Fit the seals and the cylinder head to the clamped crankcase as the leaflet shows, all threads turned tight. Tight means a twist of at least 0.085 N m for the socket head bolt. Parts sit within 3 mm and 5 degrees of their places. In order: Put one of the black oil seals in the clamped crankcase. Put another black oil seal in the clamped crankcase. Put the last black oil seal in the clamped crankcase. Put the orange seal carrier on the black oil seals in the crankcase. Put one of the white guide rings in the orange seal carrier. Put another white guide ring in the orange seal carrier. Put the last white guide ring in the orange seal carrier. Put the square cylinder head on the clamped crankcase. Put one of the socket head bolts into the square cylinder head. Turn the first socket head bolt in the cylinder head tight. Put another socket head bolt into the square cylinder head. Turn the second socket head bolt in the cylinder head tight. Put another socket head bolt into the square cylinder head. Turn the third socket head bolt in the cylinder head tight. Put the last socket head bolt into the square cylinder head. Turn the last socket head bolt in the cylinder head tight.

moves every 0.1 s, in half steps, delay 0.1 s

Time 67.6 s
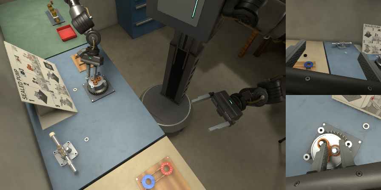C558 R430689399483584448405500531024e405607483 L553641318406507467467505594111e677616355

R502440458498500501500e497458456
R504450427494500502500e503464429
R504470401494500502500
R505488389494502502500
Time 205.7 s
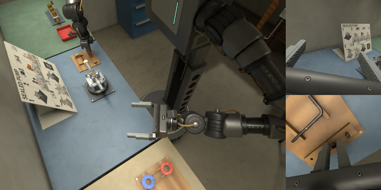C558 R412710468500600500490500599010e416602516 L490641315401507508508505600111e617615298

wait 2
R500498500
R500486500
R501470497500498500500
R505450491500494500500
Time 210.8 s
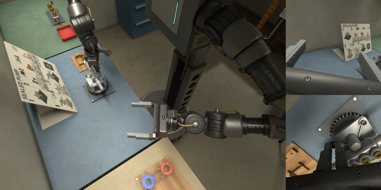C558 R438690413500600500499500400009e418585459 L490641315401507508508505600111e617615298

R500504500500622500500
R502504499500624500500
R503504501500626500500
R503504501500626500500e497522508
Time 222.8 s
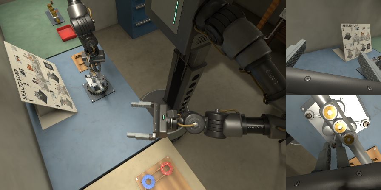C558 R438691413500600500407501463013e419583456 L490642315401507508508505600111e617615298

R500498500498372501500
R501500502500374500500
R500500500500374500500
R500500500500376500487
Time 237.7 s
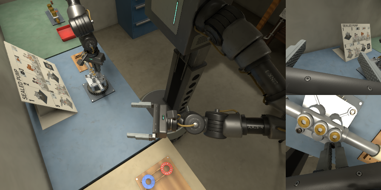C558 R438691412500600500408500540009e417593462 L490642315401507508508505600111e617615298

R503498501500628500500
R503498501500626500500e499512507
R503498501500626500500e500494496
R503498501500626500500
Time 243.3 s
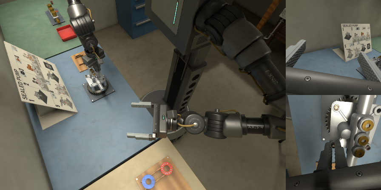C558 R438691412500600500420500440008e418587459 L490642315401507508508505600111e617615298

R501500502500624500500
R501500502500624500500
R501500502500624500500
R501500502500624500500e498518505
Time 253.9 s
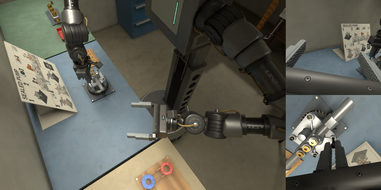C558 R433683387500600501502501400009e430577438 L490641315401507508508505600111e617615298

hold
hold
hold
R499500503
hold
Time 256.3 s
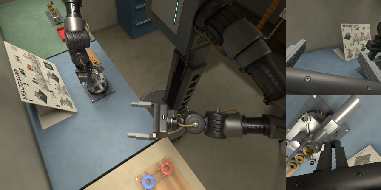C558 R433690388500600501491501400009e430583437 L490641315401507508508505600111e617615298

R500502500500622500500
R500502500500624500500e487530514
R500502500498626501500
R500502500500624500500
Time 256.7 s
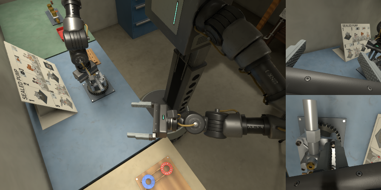C558 R433690388500600500419500442009e427589440 L490642315401507508508505600111e617615298

R500502500500626500500
R500502500500624500500
R500502500500626500500
R500502500500626500500e499512507
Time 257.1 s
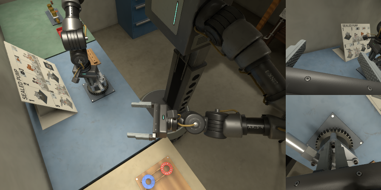C558 R433690388500600500403500525009e426596442 L490641315401507508508505600111e617615298

R498502501500626500500e499504503
R498502501500624500500e499498498
R498502501500624500500e499502503
R498502501500624500500e499502498
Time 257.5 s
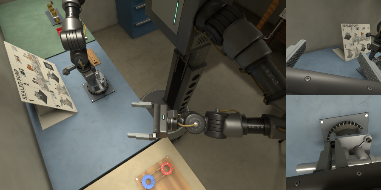C558 R433690388500600500458500591009e426596443 L490641315401507508508505600111e617615298

R498502501500624500500e499502498
R498502501500626500500e499504498
R498502501502626499500e502498499
R498502501502624499500e502502499
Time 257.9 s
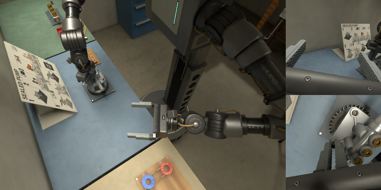C558 R433690388500600500543500590009e426596443 L490641315401507508508505600111e617615298

R498502501500624500500e500500500
R498502501500624500500e499502498
R498502501502624499500e501504497
R498502501502624499500e502498499
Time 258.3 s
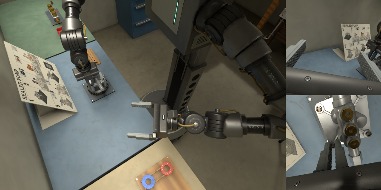C558 R433690388500600500597500525009e426597443 L490641315401507508508505600111e617615298

R498502501500624500500e500496500
R498502501500624500500e499502498
R499502503500624500500
R499502503500616500500
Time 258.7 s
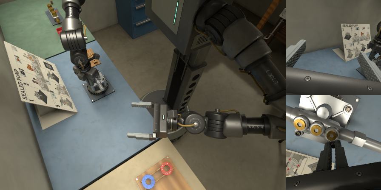C558 R433690388500600500581500441009e426598443 L490642315401507508508505600111e617615298

R499502503500576500500
hold
R498502501502506499500
hold
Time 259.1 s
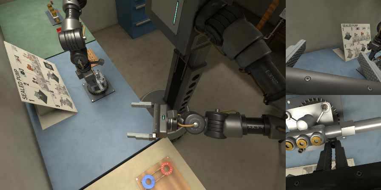C558 R433690388500600500556500417009e426600444 L490641315401507508508505600111e617615298

hold
hold
R499502503500498500510
R499502503500498500503
R499502503500472500500e500486500
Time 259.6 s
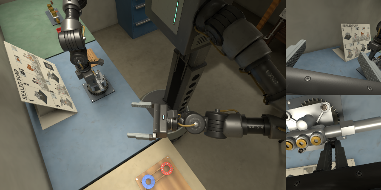C558 R433691388500600500556500417015e426601444 L490641315401507508508505600111e617615298

R500500500498426501500
R500498500498390501500
R500498500500376500500
R500498500500374500500e506462484
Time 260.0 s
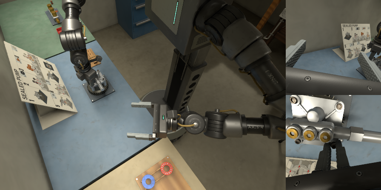C558 R432691388500600500591500459012e426596443 L490641315401507508508505600111e617615298

R500500500500372500500
R500498500500372500500
R500498500500374500500
R501498502498374501500
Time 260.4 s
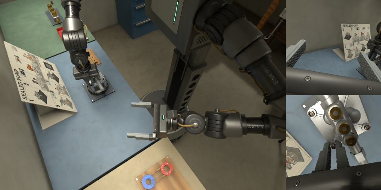C558 R432691388501600500589499545012e427589440 L490641315401507508508505600111e617615298

R500500500498374501500e513464484
R501500502500374500500e510476487
R500498500500374500500e506486493
R500500500500374500500e500496500
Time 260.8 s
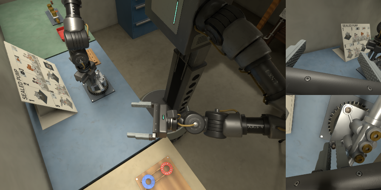C558 R432691388500600500520500598012e429584438 L490641315401507508508505600111e617615298

R500500500498376501500e500500500
R500500500500374500500e500500500
R501500502500374500500e500498500
R500500500500372500500e500500500
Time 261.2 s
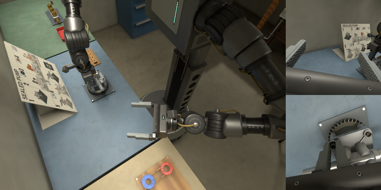C558 R432691388500600500437500578012e429584437 L490642315401507508508505600111e617615298

R500500500500374500500e497498503
R500502500500374500500e500498500
R498500501500374500500e497500503
R498498501500374500500e497502503
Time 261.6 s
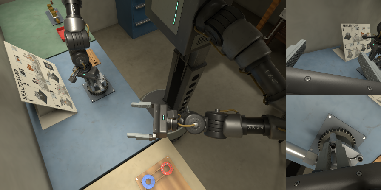C558 R432691388500600500400500500012e429584437 L490641315401507508508505600111e617615298

R501500502500374500500e497504503
R500500500499374498500e500498500
R500500500499374498500e500498500
R500500500500374500500
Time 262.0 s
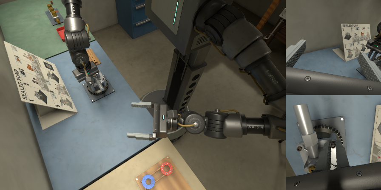C558 R432691388500600500437500422012e429584437 L490641315401507508508505600111e617615298

R501500502500374500500
R500498500500402500488
R500498500500448500500
R500500500500484500500
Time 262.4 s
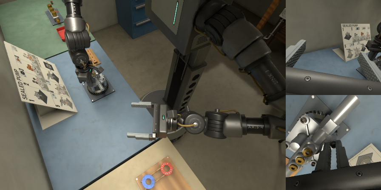C558 R432691388500600500508500400012e431580435 L490641315401507508508505600111e617615298

hold
hold
hold
R500500500500528500500
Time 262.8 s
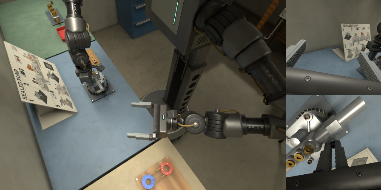C558 R433691388500600500511500401009e432580435 L490641315401507508508505600111e617615298

R500500500500576500500
R500500500500612500500
R500500500500624500500
R500500500500626500500
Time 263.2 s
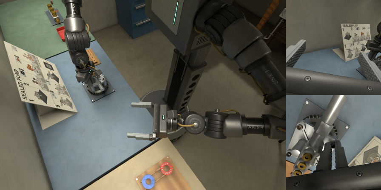C558 R433691388500600500457500410009e429585438 L490641315401507508508505600111e617615298

R500500500500626500500
R498500501500628500500
R498500501500626500500
R498500501500626500500
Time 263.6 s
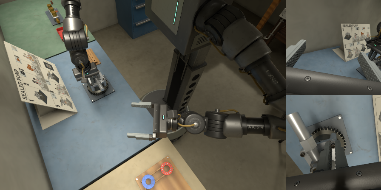C558 R433691388500600500406501467009e427590440 L490641315401507508508505600111e617615298

R498500501500626500500
R498500501501626502500e498522505
R498500501501626502500e500510500
R498500501500628500500e499500498
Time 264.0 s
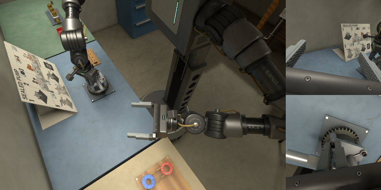C558 R433691388500600500421500562009e426597443 L490641315401507508508505600111e617615298

R498500501500628500500e499500498
R498500501500626500500e499498498
R498500501500624500500e499500498
R498500501502624499500e502496499
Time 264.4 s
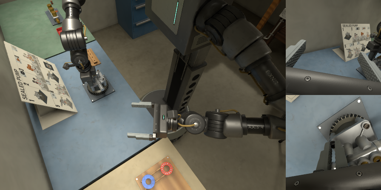C558 R433691388500600500500500600009e426597443 L490642315401507508508505600111e617615298

R496500502502626499500e501498497
R496500502503628501500e503498497
R496500502501626502500e501494497
R498500501501626502500e502494499
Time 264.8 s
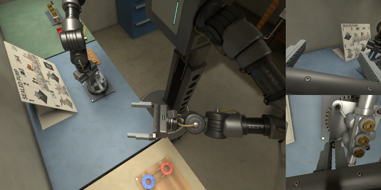C558 R433691388501600500570500571009e426597443 L490641315401507508508505600111e617615298

R498500501500628500500e499504498
R499500503500626500500e499500503
R499498503500626500500e498502501
R499498503502626499500e501496502
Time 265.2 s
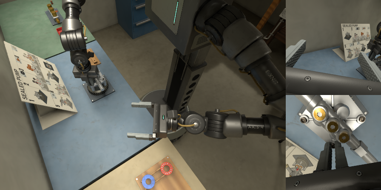C558 R433691388500600500599500489009e426597443 L490641315401507508508505600111e617615298

R499498503502626499500
R499498503500598500500
R499498503500552500500
hold
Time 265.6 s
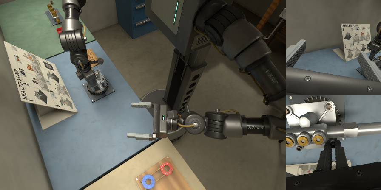C558 R433691388500600500556500417009e426600444 L490642315401507508508505600111e617615298

hold
R499498503500500500500
hold
hold
R499498503500498500510
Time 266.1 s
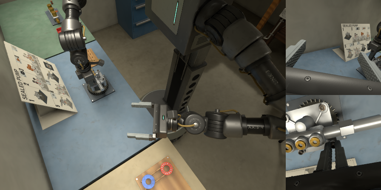C558 R433691388500600500553500415008e425600444 L490642315401507508508505600111e617615298

R499498503500498500504
R499498503500490500500
R500500500500450500500e502482490
R502500499500404500500
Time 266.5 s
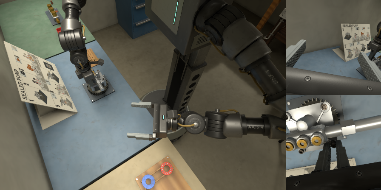C558 R432691388500600500564499423013e426598443 L490641315401507508508505600111e617615298

R502500499500378500500
R500500500500374500500e508464488
R501500502500374500500
R500498500498372501500
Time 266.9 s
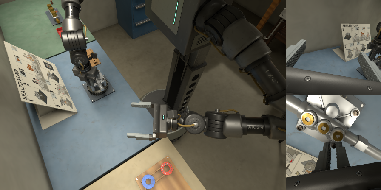C558 R432691388500600500600500499012e427592441 L490641315401507508508505600111e617615298

R500500500498372501500
R500500500500374500500e511466485
R500500500500372500500
R500498500500372500500e507478491
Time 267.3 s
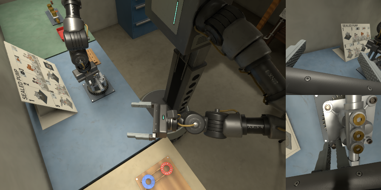C558 R432691388500600500563500578012e429585438 L490642315401507508508505600111e617615298

R501500502500374500500e503490497
R501500502500374500500e500498500
R501500502500374500500e500500500
R500498500498374501500e497500503
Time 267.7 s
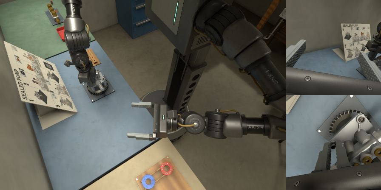C558 R433691388500600500478500598012e429584437 L490641315401507508508505600111e617615298

R500502500498374501500e500502500
R500502500500372500500e500498500
R500500500500372500500e503500497
R500498500500374500500e500500500
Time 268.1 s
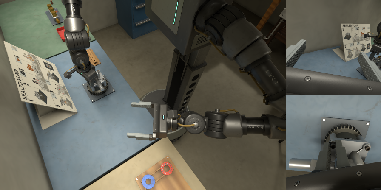C558 R433691388500600500410500544012e429584437 L490642315401507508508505600111e617615298

R500500500500374500500e500496500
R499500503500372500500e500500500
R500500500500372500500e497504503
R500500500500374500500e497506503
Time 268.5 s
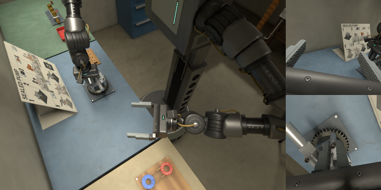C558 R433691387500600500410500457013e429584437 L490641315401507508508505600111e617615298

R495502504500374500500e497500503
R497500503499374498500e500494500
R499500503500374500500
R500500500500380500488
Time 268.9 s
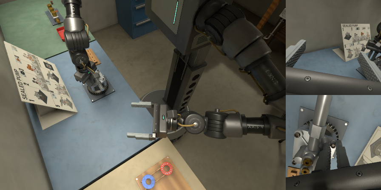C558 R432691388500600500476500403012e430583437 L490641315401507508508505600111e617615298

R502500499500422500500
R502498499500468500500
hold
R501500502499508498500
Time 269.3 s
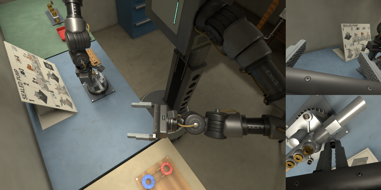C558 R432691388500600500511500401009e431580435 L490642315401507508508505600111e617615298

R501500502500550500500
R501500502500596500500
R501500502500622500500
R500500500500626500500
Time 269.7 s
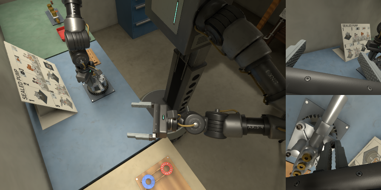C558 R432691388500600500457500410009e429585438 L490642315401507508508505600111e617615298

R500500500500628500500
R500500500500628500500
R500500500500626500500
R500500500500626500500
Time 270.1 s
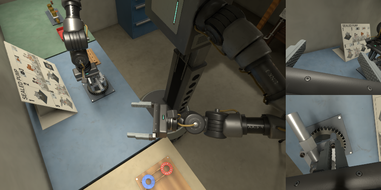C558 R433691388500600500403500478009e427592441 L490641315401507508508505600111e617615298

R499500498500626500500
R497500499500628500500
R497500499500626500500e498514505
R497498499500626500500e499498503
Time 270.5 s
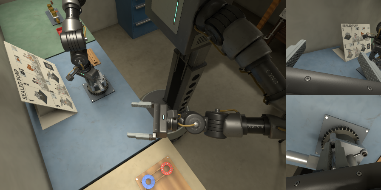C558 R433691388501600500422500562009e426598443 L490641315401507508508505600111e617615298

R497498499500626500500e499496503
R497498499501626502500e501496497
R496498502501628502500e500494500
R496498502501628502500e500496500
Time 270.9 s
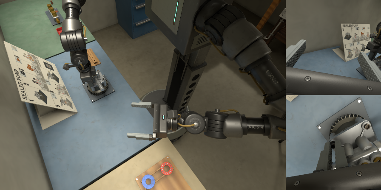C558 R433691388501600500499500600009e426597443 L490641315401507508508505600111e617615298

R496498502501628502500e500498500
R496498502501626502500e500502500
R496498502500626500500e499496498
R496498502500626500500e500490500
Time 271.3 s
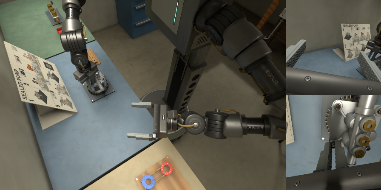C558 R433691387500600500578500563009e426597443 L490642315401507508508505600111e617615298

R497498503500626500500e498498501
R497498503502626499500e500496500
R497498503502626499500e500502500
R499498503503626501500e503496497
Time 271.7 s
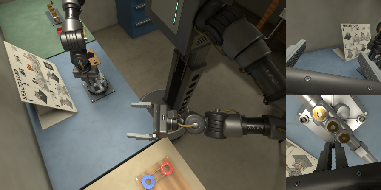C558 R433691387501600500598499479009e426597443 L490642315401507508508505600111e617615298

R499498503501628502500
R499498503500620500500
R499498503500578500500
hold
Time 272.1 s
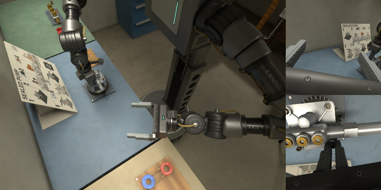C558 R433691388500600500555500417009e426601444 L490642315401507508508505600111e617615298

hold
R499498503500500500500
hold
R499498503500498500510
R499498503500498500504
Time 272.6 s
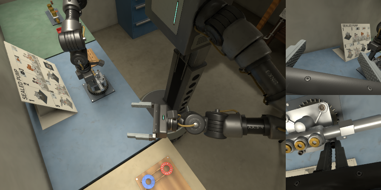C558 R433691388500600500553500415009e426601444 L490642315401507508508505600111e617615298

R499498503500472500500e500484496
R503500501500424500500
R502498499500388500500
R500500500500376500500
